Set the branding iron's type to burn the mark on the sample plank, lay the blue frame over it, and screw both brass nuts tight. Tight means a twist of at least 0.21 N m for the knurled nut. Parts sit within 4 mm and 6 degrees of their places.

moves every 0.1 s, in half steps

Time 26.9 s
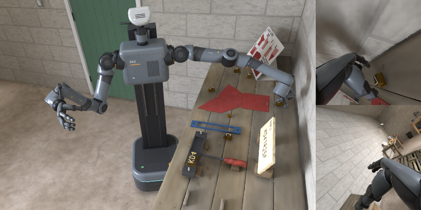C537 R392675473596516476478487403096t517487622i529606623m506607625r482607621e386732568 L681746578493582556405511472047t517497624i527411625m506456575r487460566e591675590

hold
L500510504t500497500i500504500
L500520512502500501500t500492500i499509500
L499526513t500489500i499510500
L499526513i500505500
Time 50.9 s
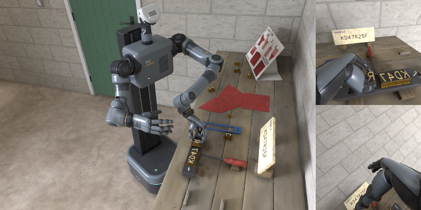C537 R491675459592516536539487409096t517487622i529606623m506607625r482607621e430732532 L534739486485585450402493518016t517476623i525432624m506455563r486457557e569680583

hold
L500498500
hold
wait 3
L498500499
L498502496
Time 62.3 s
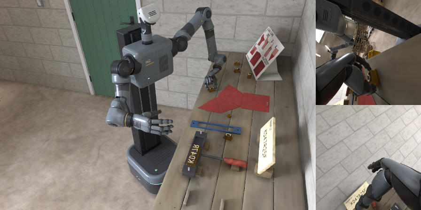C537 R491675459592516536539487409096t517487622i529606623m506607625r482607621e430732532 L579756637512582444592512538027t517484623i526425625m506456575r487460567e565638684

Lt500498500i500501500
Lt501497499i500503499m500500499r500500499
Lt501492498i499508497m500500497r500500497
L500498500t501487497i499513496
L500484500i499511497m500500497r500500497
L499466497t502486497i499513497m500500497r500500497
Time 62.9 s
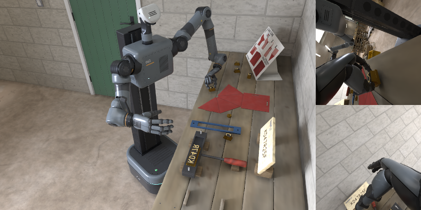C537 R491675459592516537539487409096t517487622i529606623m506607625r482607621e430732532 L579753637513582444592512538016t516476623i525432624m506456571r487460563e564637684

L499450478504500498500t502486497m500500497r500500497
L502440456508502495500i499514496m500500497r500500497
L505444432510502492500t502485497i499514496m500500497r500500497
L508454415511502490500
L509462404510502492500m500500497r500499498
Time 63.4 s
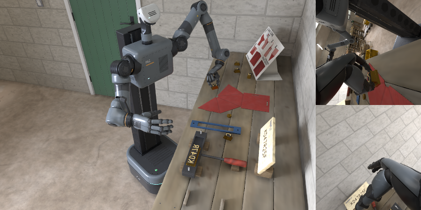C537 R491675459592516536539487409096t517487622i529606623m506607625r482607621e430732532 L581740621517586451593502537016t516476623i525432624m506456567r487460559e558628683

L507470403508504491500
L506474404508504491500
L504476403507504493500m500499498r500499499
L504478401504506493500
L503480402503506492500
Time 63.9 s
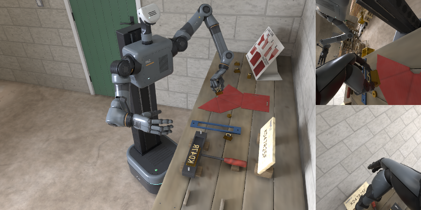C537 R491675459592516536539487409096t517487622i529606623m506607625r482607621e430732532 L583734593522587456594493533016t516476623i525432624m506455564r487458557e566634681

L501482401501506491500
L501482401501506491500
L498482399500506493500
L495486400499508494500e555594454
L492488400499508494500e551580435
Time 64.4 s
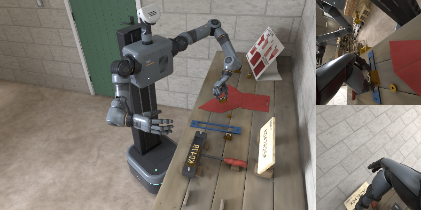C537 R491675459592517536539487409096t517487622i529606623m506607625r482607621e430732531 L582730567524586455595487527016t516476623i525432624m506455563r487458557e581658673

L486486402499510494500e544566426
L482488401498510496500e537558415
L481490403497510498500
L475490404496512500500
L470492405496512500500
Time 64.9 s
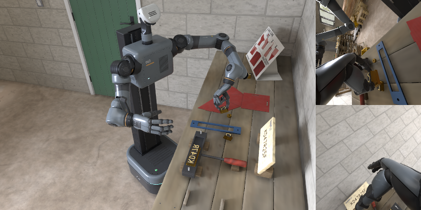C537 R491675459592517536539487409096t517487622i529606623m506607625r482607621e430732532 L577728537521584451598486517016t516476623i525432624m506455563r487458557e590673649

L466494408496512502500
L461494409495514504500
L452498415494516506500
L444500420495518508500
L438502425497520512500
